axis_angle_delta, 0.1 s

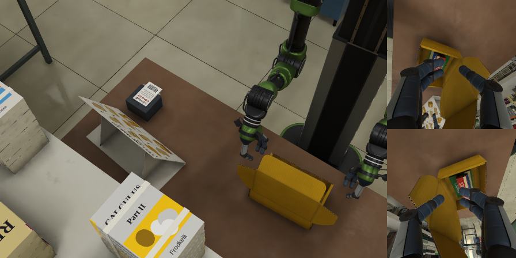R 498 -159 234, 9 30 -95, -96 27 -1, 28, tips 0 -23 144, 12 22 146, -12 23 146. L 458 188 241, 24 -16 -96, 93 33 18, 28, tips 0 23 145, 12 -22 147, -12 -22 147. Base. Camera 1279 115 1730, -43 -30 -85, -53 85 -3

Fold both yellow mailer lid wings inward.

right position: 3.6 -3.8 4.3; rotation: 0.97 -0.21 0.13 7.5; gripper: 1.6; thumb: 0.0 0.2 0.0; index: 0.0 -0.2 0.0; middle: 0.0 -0.2 0.0
left position: 6.6 1.9 4.2; rotation: -0.85 0.27 -0.45 12.3; gripper: 2.7; thumb: 0.0 -0.1 0.0; index: 0.0 0.0 0.0; middle: 0.0 0.0 0.0
base: 0.0 0.0 0.0
